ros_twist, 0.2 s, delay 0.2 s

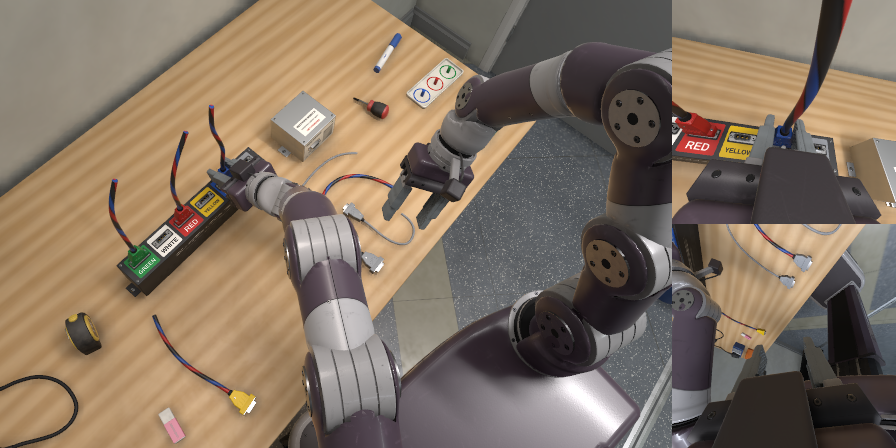R 338 -159 294, -7 46 -88, -67 -68 -30, 54. L 673 -12 117, 85 15 -51, 17 -99 0, 27. Camera 185 221 1065, 25 -33 -91, -64 -76 10

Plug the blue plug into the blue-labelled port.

right_twist: {linear: {x: 0.000, y: 0.000, z: 0.000}, angular: {x: 0.00, y: 0.00, z: 0.00}}
right_gripper: {position: 0.054}
left_twist: {linear: {x: -0.001, y: 0.000, z: -0.007}, angular: {x: -0.02, y: 0.00, z: 0.02}}
left_gripper: {position: 0.000}
